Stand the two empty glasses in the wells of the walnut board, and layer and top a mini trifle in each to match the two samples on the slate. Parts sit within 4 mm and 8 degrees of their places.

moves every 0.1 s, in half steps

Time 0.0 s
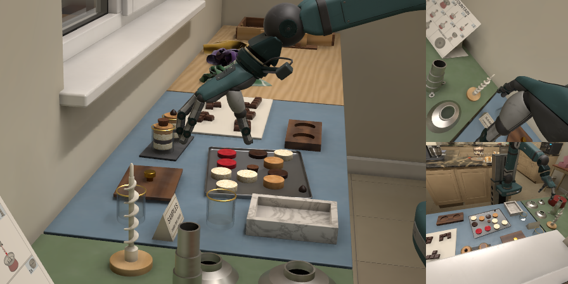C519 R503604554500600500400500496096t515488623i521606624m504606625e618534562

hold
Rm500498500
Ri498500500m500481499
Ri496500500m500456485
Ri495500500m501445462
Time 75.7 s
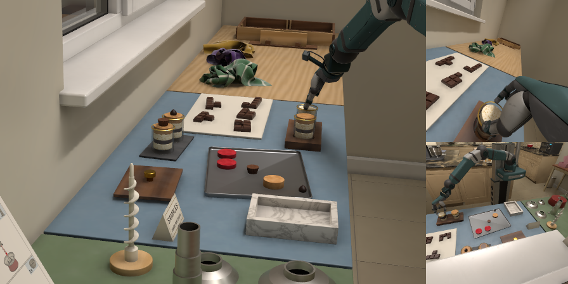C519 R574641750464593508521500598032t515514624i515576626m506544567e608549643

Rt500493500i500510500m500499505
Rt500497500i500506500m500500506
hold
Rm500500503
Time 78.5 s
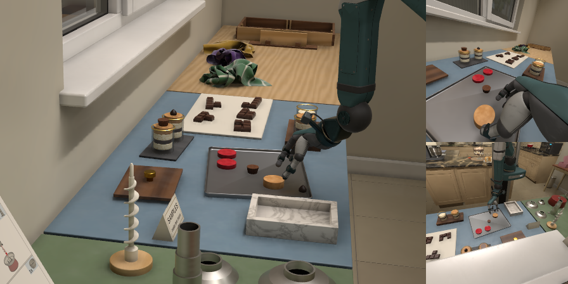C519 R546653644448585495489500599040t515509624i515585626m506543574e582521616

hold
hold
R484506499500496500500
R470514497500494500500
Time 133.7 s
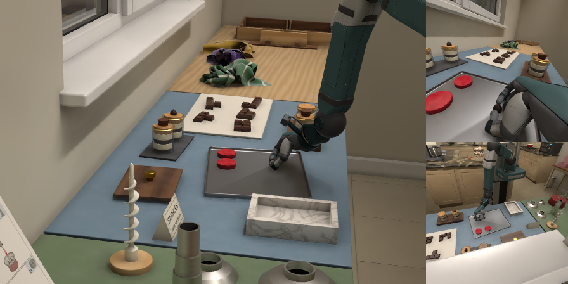C519 R542664679444583504506500600008t518530606i518562608m506543574e585538629

Ri501495500
Ri499500500
Ri500499499
Rt500502499i500497498m500500497
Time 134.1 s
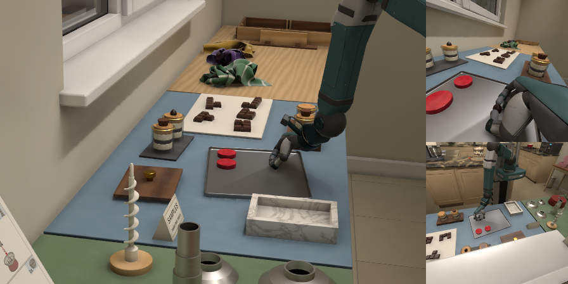C519 R542664679444583504506500600006t518531606i518561607m506543574e585538629

Rt500504498i501495498
Rm500500497
Rt500505498i501494498m500500497
Rm500500497
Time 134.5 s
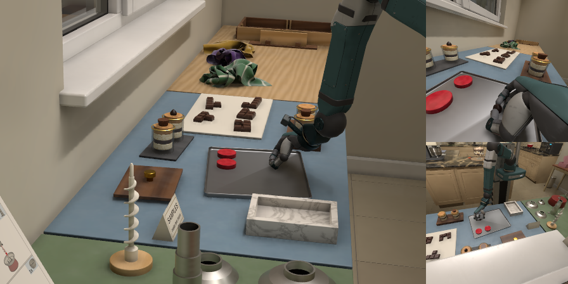C519 R542664679444583504506500600005t518532606i518561608m506544569e585538629

R500502500m500500497
Rm500500497
hold
Rm500500497
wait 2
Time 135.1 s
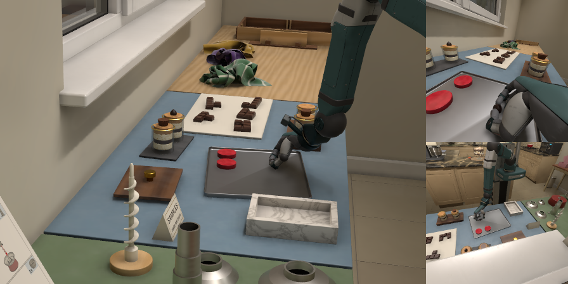C519 R542664679444583504506500600005t518532606i518561608m506544564e585538629

R500500500m500501498
R500498500
R500492500t500503498
R500486500t500501499i501496498
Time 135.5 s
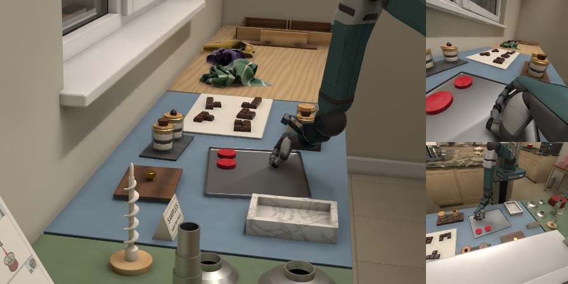C519 R542663679444583503506500600005t518532606i518561608m506545563e585537629

R500484500m500500502
R498482500m500500503
hold
Rm500500502
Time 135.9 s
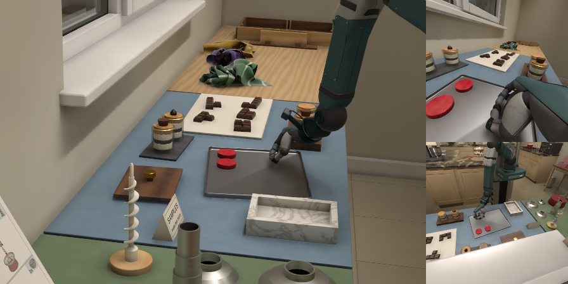C519 R542660679444583503506500600005t518532606i518561608m506545566e586534628

hold
hold
R502476504500500500500
R504448512500502500500
R511418528500504500500
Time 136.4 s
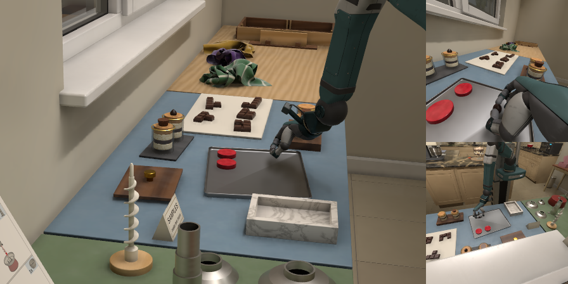C519 R542655680444583504507500600005t518532606i518561608m506545566e587530626

R516402549500508500500
R523414579500512500500
R528436605500514500500
R532464621500514498500
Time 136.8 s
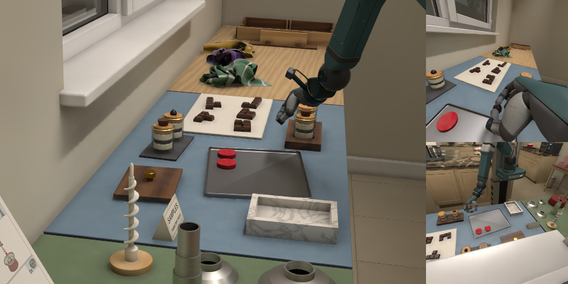C519 R546637696444583508515500599005t518532606i518561608m506545566e595520624

R535484629500516500500t499501499
R539496631500516500500
R543500631500514500500t499502499i500495498m500500499
R555502626502514500500t500503499m500500498
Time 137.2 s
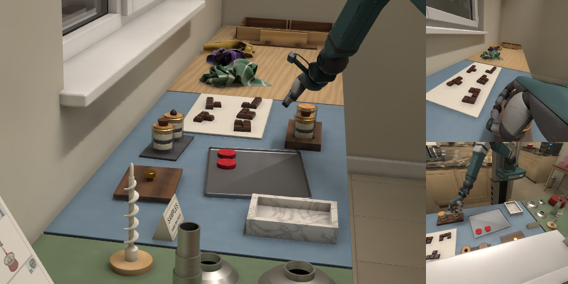C519 R553635724446583514525501597005t518532606i518561608m506545566e600529633

R568504620502516500500t500503498i501494497
R578508603502516500500t500504498i501493497m500500498
R577518585502514500500
R556532556502510500500
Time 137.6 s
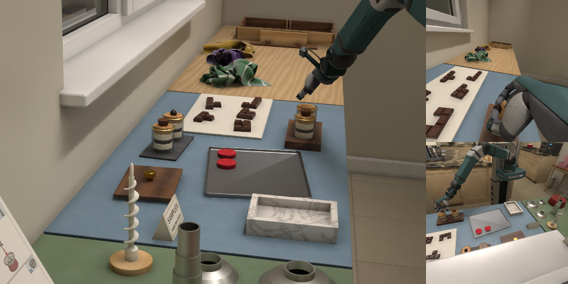C519 R568637747448583520536500593005t518532606i518560608m506545564e607542641

R531542527
R514530509502502500500
Rt500502498i501495497
Rt500501499i501497498
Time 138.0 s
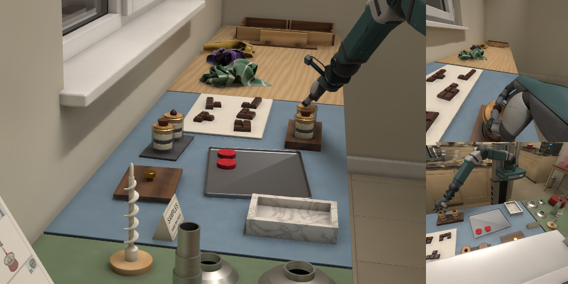C519 R572643750448583521538500593005t518532606i518560608m506545563e608548643

Rm500500502
hold
R500502500m500500503
R500506500
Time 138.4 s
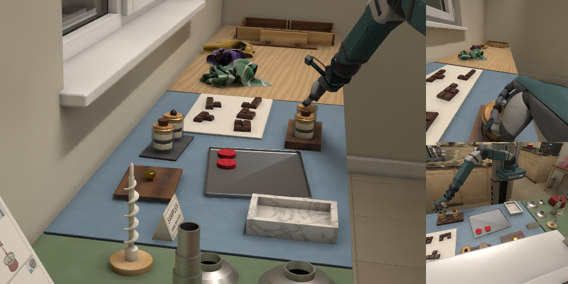C519 R572643750448583521538500593005t518532606i518561608m506544565e608548643

R500508500
R500506500i500497499
Rt500500499i500499500
Rt500499500i500501500m500500499
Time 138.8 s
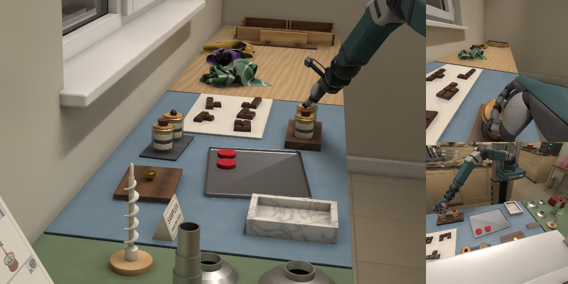C519 R572644750448583521538500593006t518532606i518561608m506545567e608549643

Rt500497501i500503500
Rt500495501i500505500
Rt499492501i499508499m500499504
Ri499505499m500500505
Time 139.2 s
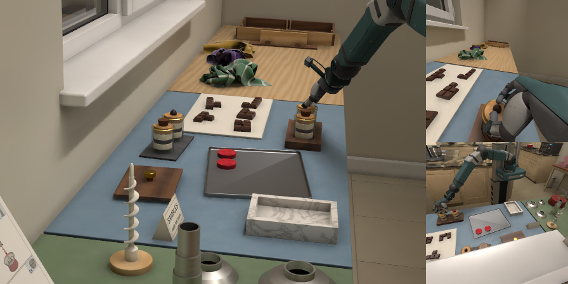C519 R572644750448583521538500593013t518527607i518566608m506544567e608549643

Rm500500506
R500498500t499498499m500500504
R500480498m500499503
R502456496t499494499i499507500
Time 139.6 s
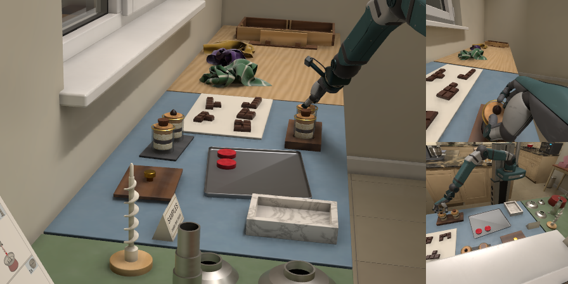C519 R572643750448583521538500593018t517523606i517569607m506544573e608548643

R505426480t499488508i498517511m500500501
R512408458t499485515i498519517
R521416427498502500500t500487515i499513513
R525436409t499493508
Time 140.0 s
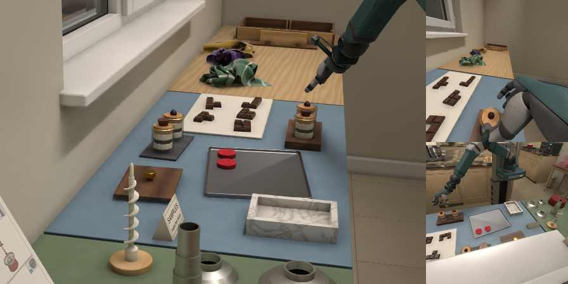C519 R575626742448583522538500592044t516507620i515589623m506543574e610529636

R521458419
R514474443
R505490472t500499501
R500498490
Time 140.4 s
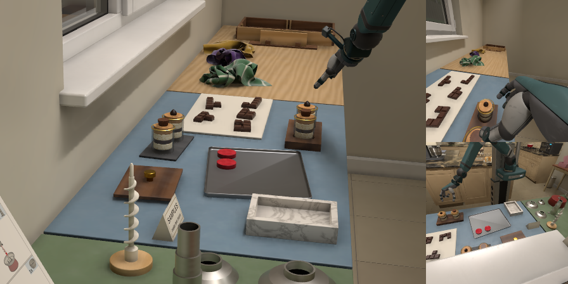C519 R579619729448583522539500592046t515505623i515589624m506544574e612517628

hold
R500500500500500500500
R500500500
hold
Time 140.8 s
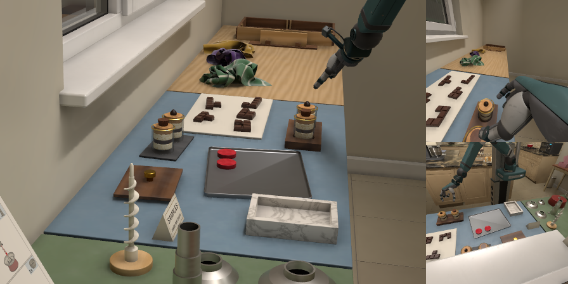C519 R578619729448583522539500592047t515504624i515589624m506544574e612516628

hold
hold
hold
hold
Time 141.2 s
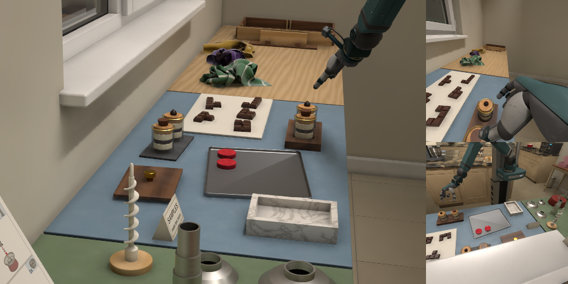C519 R578619729448583522539500592047t515504624i515589624m506544574e612516628

done
